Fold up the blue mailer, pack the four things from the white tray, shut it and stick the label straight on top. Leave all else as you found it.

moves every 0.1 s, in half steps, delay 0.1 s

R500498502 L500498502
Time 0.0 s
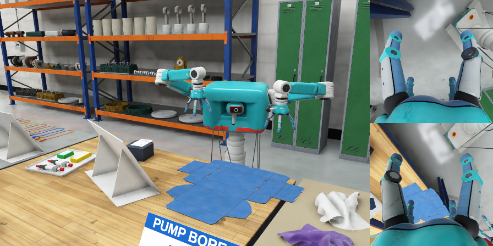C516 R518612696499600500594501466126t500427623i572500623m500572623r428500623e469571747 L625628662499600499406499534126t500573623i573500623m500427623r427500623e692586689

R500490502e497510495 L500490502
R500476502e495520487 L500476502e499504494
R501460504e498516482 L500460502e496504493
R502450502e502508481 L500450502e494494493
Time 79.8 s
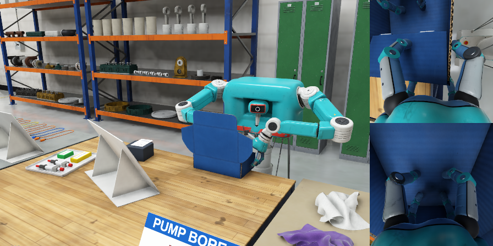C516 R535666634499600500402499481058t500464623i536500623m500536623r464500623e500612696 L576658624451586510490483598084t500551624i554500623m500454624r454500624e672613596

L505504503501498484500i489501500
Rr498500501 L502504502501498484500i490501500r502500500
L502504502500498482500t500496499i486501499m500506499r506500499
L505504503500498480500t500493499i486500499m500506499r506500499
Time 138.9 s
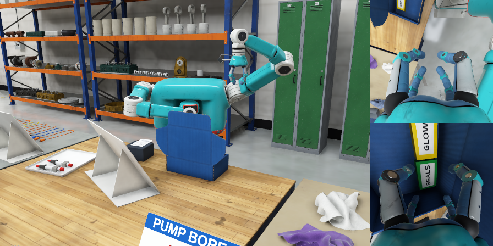C516 R493651624481593469405474482086t500450623i550500623m500550623r450500623e434594654 L564563642500600500445500584036t500525623i525500623m500476623r476500623e625545661

R472420555513498493500t500504500i497500500m500497500r503500500e454458505
R455440581505498497500t500501500i498500500m500498500r502500500
R438468594504498497500t500506499i492500499m500492499r508500499
R417488584506498499500t500501500i499500500m500499500r501500500
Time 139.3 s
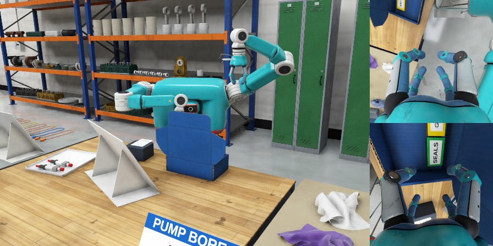C516 R486638638487597479404482477078t500454623i546500623m500546623r454500623e423587655 L564563642500600500445500584036t500525623i525500623m500476623r476500623e625544661

R401494567506498499500t500505499i493500499m500493499r507500499
R389500547506498499500t500503500i497500500m500497500r503500500
R382502532506498499500t500503500i496500500m500496500r504500500
R379504527506498499500t500507500i491500499m500491499r509500499
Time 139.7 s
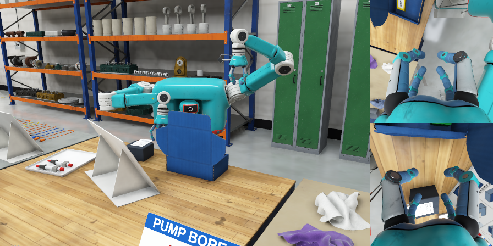C516 R464637651489598482404485475067t500459622i540500623m500539623r460500623e401588664 L564563642500600500445500584036t500525623i525500623m500476623r476500623e625545661

R379504525504498499500t500502500i499500500m500499500r501500500e386488601
R378504523504498499500t500505500i493500499m500493499r507500499
R380502523506498499500t500501501i501500501m500501501r499500501
R380502523506498499500t500503500i495500500m500495500r505500500
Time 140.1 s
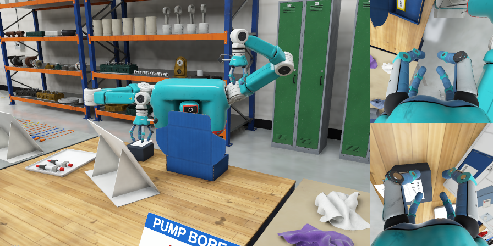C516 R437639656491599486405488473057t500464623i535500622m500534622r466500622e376586685 L564563642500600500445500584036t500525623i525500623m500476623r476500623e625545661

R380502524504498499500t500499501i502500501m500502501r498500501
R379504525504498499500t500499500
R378504523504498499500
R378502523504496499500
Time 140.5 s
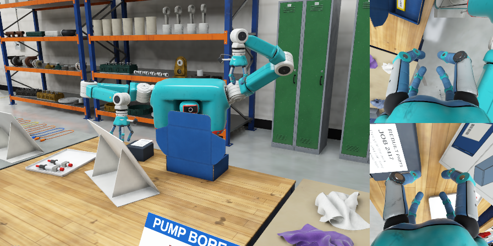C516 R407640662493599490405491471058t500464623i535500623m500535623r465500623e363578721 L564563642500600500445500584036t500525623i525500623m500476623r476500623e625545661

R380502523504496497500
R380502523504498499500
R378504523506498499500
R377504519506496499500
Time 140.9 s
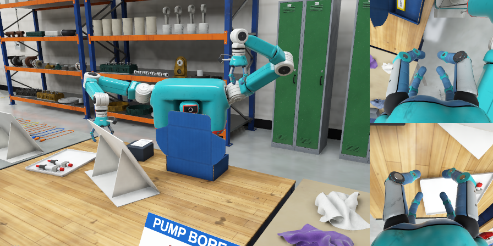C516 R384641667495600492405493469058t500464623i536500623m500535623r464500623e363572736 L564563642500600500445500584036t500525623i525500623m500476623r476500623e625545661

R380506512504496499500
R382510492504498499500
R385516468504498497500
R395522446505496497500e486546433
